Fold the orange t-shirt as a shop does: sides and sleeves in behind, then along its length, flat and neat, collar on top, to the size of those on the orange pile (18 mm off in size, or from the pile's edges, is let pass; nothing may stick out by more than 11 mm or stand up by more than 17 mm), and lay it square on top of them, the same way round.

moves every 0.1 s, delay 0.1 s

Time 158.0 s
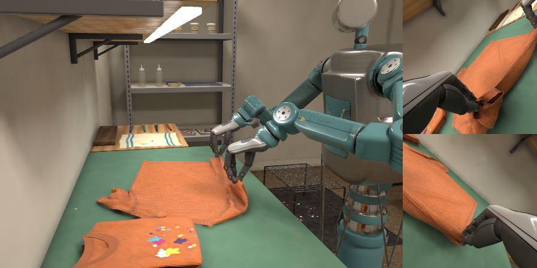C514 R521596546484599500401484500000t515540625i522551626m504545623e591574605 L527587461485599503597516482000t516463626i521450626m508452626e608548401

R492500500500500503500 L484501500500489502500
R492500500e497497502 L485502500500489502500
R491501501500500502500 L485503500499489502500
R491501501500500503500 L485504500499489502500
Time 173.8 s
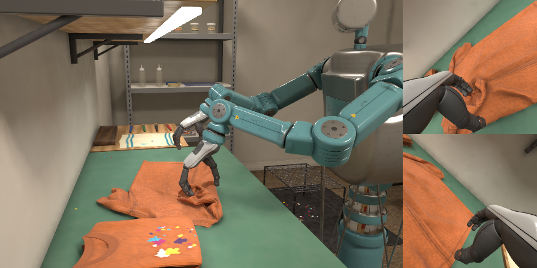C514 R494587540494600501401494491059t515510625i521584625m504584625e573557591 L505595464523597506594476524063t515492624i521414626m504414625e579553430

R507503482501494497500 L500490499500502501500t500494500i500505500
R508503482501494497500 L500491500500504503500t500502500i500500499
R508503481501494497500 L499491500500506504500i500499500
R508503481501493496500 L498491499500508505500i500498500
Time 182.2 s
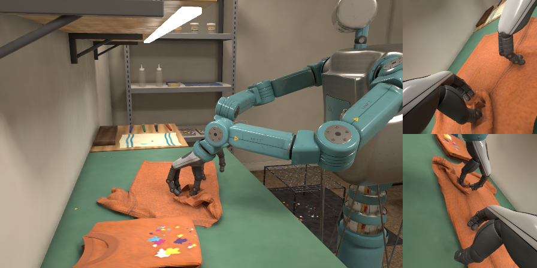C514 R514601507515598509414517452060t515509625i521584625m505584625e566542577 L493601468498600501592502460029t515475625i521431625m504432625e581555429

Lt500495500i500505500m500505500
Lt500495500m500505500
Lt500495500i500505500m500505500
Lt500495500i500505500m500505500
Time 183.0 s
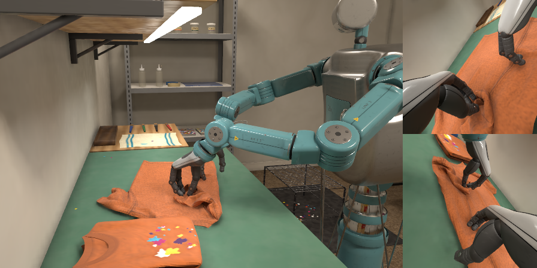C514 R514601507515599509414517452060t515509625i521584626m504584625e566542577 L493601468498600501592502460007t515464625i521442625m504443625e581555429

Lt500494500i500505500m500505500
Lt500493500i500506500m500505500
Li500506500m500505500
Ri500500501 Lt500493499i500507499m500506500
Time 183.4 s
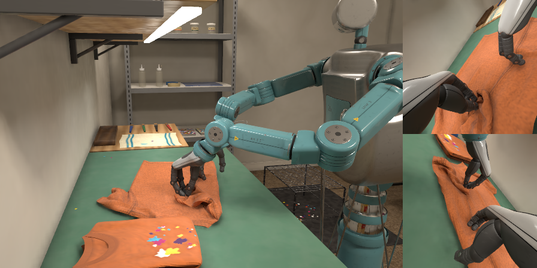C514 R514601507515598509414517452060t515509625i521584625m504584625e566542577 L493601468498600501592502460000t515460626i521446627m504448626e581555429

Lt500489497i499509497m500505498
Rm501500500 Lt502476492i498516494m500509496
Lt504465485i497522490m501512493
Lt504462483i497524489m501512493
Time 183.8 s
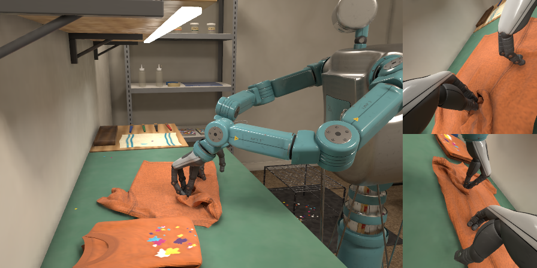C514 R514601507515598509414517452060t515509625i521584626m504584625e566542577 L493601468498600501592502460000t514456625i521451625m504453625e581555429

hold
L499500500
hold
L499500501
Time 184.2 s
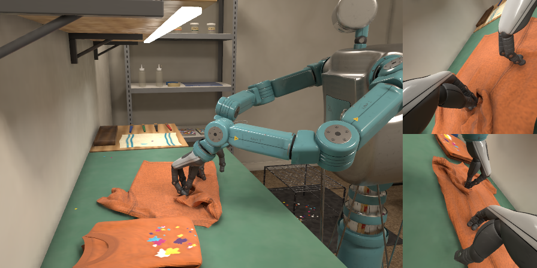C514 R514601507515599509414517452060t515509625i521584626m505584625e566542577 L493601468498600501592502460000t515454625i522450626m506454625e581555429

Rm499500501
hold
L499501500
hold
hold
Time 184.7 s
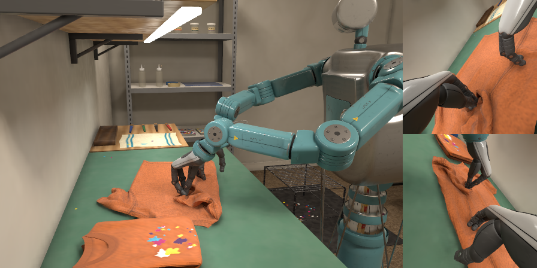C514 R514601507515599509414517452060t515509625i521584626m504584626e566542577 L492601469498600501592502460000t515453625i522450626m506454625e581555429

Ri500501500m500500499 L499500500
Ri500501499
hold
hold
hold
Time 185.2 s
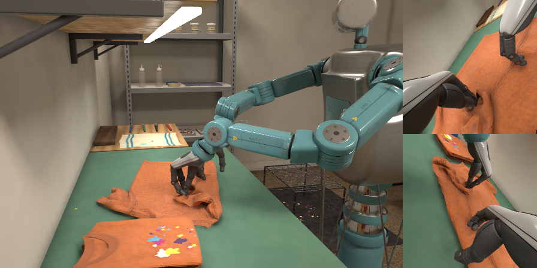C514 R514601507515598509414517452060t515509625i521585625m504584625e566542577 L492601469498600501592502460000t515453625i522450626m506454625e581555430

hold
Rm500500501
hold
Ri500500501
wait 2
Rm501500500 L498500500
L496499499
L495498499
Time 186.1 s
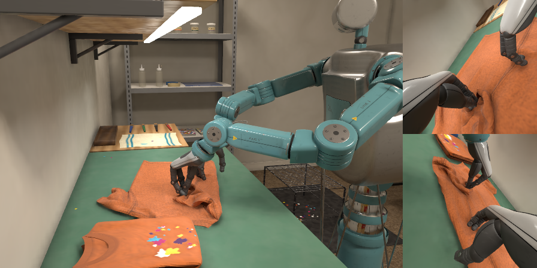C514 R514601507515599509414517452060t515509625i521584626m504584625e566542577 L492601469498600501592502460000t515453625i522450626m506454625e581555430

L495497499
L494497499
L493497498
L493497498
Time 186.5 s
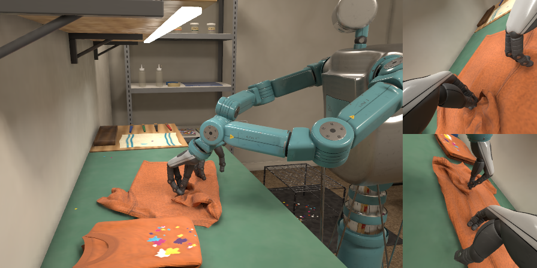C514 R514601507515599509414517452060t515509625i521584626m505584625e566542577 L489600468498600501592502460000t515453625i522450626m506454625e579554431

L493497498
Rm499500500 L494497498
L494497499
L495498499
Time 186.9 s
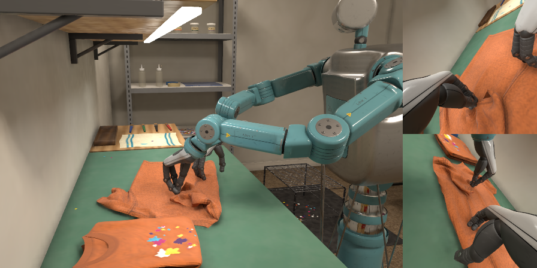C514 R514601507515599509414517452060t515509625i521584626m504584625e566542577 L486598467498600501592502460000t515453625i522450626m506454625e577552433

L496499499
hold
hold
Ri501500499
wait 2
Rm500501500 L498500498
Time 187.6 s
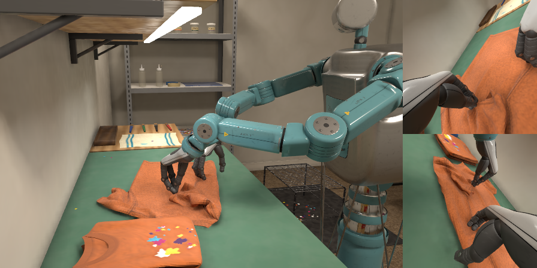C514 R514601507515598509414517452060t515509625i521584625m504584625e566542577 L485598467498600501592502460000t515453625i522450626m506454625e576551434

L496500497
Ri500501501m501500500 L495500497
L495501497
Ri500500501 L494501496
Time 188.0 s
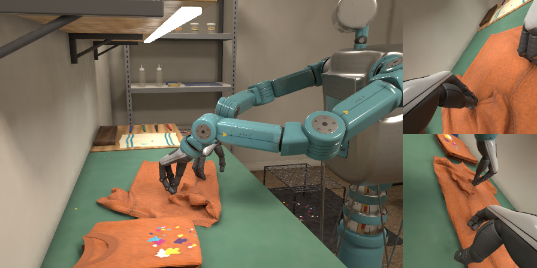C514 R514601507515598509414517452060t515509625i522584625m504584625e566542577 L484598466498600501592502460000t515453625i522450626m506454625e575551435

L493501495
L493501495
L494501496
L495501497
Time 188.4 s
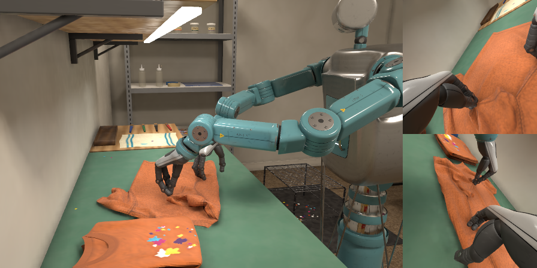C514 R514601507515598509414517452060t515509625i521584626m505584625e566542577 L481598464498600501592502460000t515453625i522450626m506454625e573549438

L496501497
hold
Ri499501500m499500501
hold
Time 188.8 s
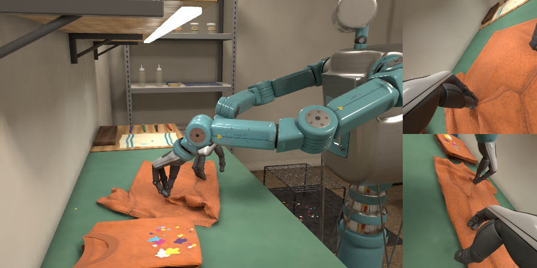C514 R514601507515599509414517452060t515509625i521584626m504584625e566542577 L480598463498600501592502460000t515453625i522450626m506454625e572548439

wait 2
L499502499
L499503499
Ri500501499m500500499 L499504498
L499505497
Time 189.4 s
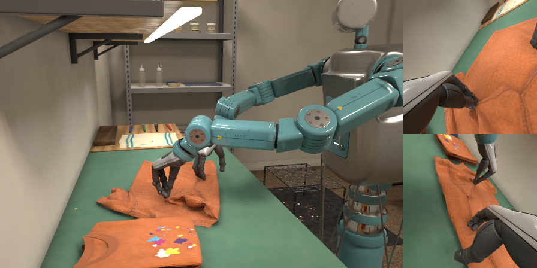C514 R514601507515599509414517452060t515509625i521584626m504584626e566542577 L479599463498600501592502460000t515453625i522450626m506454625e572548440

Ri501501499m501501499 L499505498
L499504499
hold
Ri500500501m500500501 L500501499
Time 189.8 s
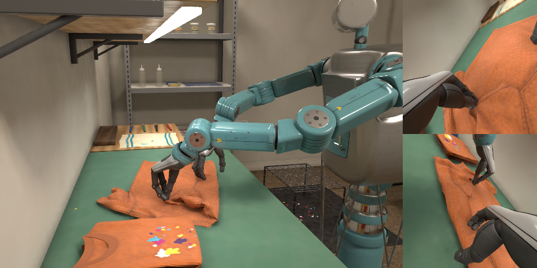C514 R514601507515598509414517452061t515509625i521585625m504585625e566542577 L479601462498600501592502460000t515453625i522450626m506454625e572548441

hold
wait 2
L499501501t504469485
L497500501t503481491i498513494m499503497
L497500501t501503498i499497499m499490500
